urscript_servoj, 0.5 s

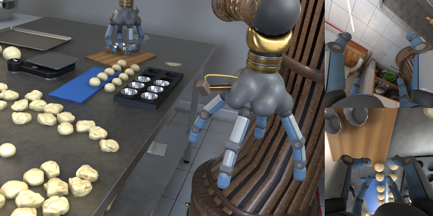R joints 66 45 -97 98 44 -91 -65, 606 -303 86, 0 0 -100, -16 99 0, 68, tips 0 -44 179, 43 0 179, 0 44 179, -43 0 179. L joints -1 49 79 87 -48 -97 55, 533 677 166, 0 0 -100, 71 -71 0, 195, tips 0 110 179, 110 0 179, 0 -110 179, -110 0 179. Torso joints 518. Base. Camera 888 1231 543, -27 -86 -42, -96 26 9
servoj([1.1585, 0.7799, -1.6871, 1.7066, 0.7742, -1.5826, -1.1392]) # right
rq_move(166) # right
set_thumb([0.000, -0.044, 0.179]) # right
set_index([0.043, 0.000, 0.179]) # right
set_middle([0.000, 0.044, 0.179]) # right
set_ring([-0.043, 0.000, 0.179]) # right
servoj([-0.0163, 0.8548, 1.3713, 1.5258, -0.8400, -1.6901, 0.9678]) # left
rq_move(0) # left
set_thumb([0.000, 0.110, 0.179]) # left
set_index([0.110, 0.000, 0.179]) # left
set_middle([0.000, -0.110, 0.179]) # left
set_ring([-0.110, 0.000, 0.179]) # left
set_torso([0.518])
set_base([0.000, 0.000, 0.0000])

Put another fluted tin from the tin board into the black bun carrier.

servoj([1.2400, 0.8550, -1.6503, 1.5675, 0.8484, -1.5044, -1.3171]) # right
set_thumb([0.000, -0.043, 0.178]) # right
set_index([0.044, 0.000, 0.179]) # right
set_base([0.000, 0.000, 0.0004])
